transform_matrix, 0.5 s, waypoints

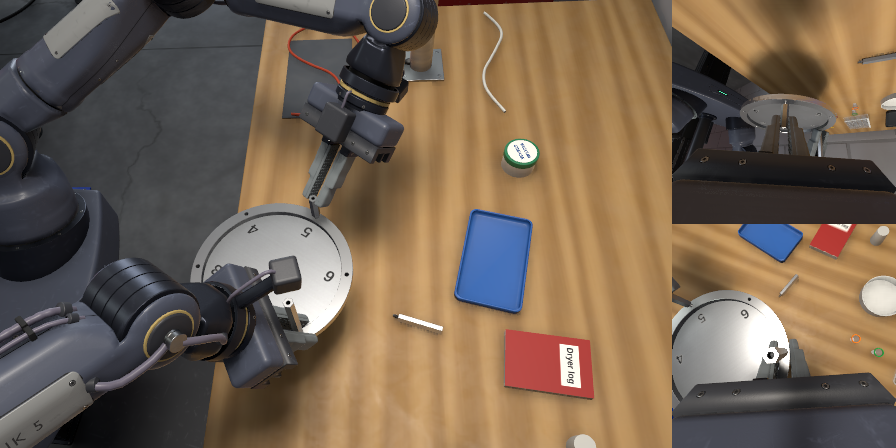R 522 -29 973, 41 29 -87, 52 -85 -4, 14. L 524 141 1002, -40 -55 -73, 82 -58 -1, 10. Camera 625 -235 1547, -12 52 -85, 99 11 -7
right matrix: 0.751 0.519 0.407 0.522 0.433 -0.854 0.290 -0.029 0.498 -0.041 -0.866 0.973; gripper: 0.014
left matrix: 0.420 0.815 -0.398 0.524 0.600 -0.579 -0.552 0.141 -0.681 -0.007 -0.732 1.002; gripper: 0.010

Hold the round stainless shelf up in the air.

right matrix: 0.756 0.521 0.397 0.522 0.419 -0.850 0.319 -0.028 0.504 -0.075 -0.861 0.975; gripper: 0.000
left matrix: 0.419 0.816 -0.399 0.524 0.600 -0.578 -0.552 0.141 -0.681 -0.008 -0.732 1.002; gripper: 0.021
